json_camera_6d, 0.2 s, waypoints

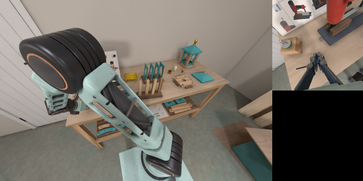R -353 111 675, -1 16 99, 100 5 0, 3. Base. Camera 616, 0 -69 -72
{"arm": {"position": [-0.353, 0.111, 0.675], "rotation": [0.049, -0.986, 0.162, 0.999, 0.051, 0.004], "gripper": 0.003}, "base": [0.000, 0.000, 0.000]}

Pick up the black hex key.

{"arm": {"position": [-0.336, 0.117, 0.668], "rotation": [0.265, -0.949, 0.170, 0.950, 0.228, -0.212], "gripper": 0.000}, "base": [0.000, 0.000, 0.000]}
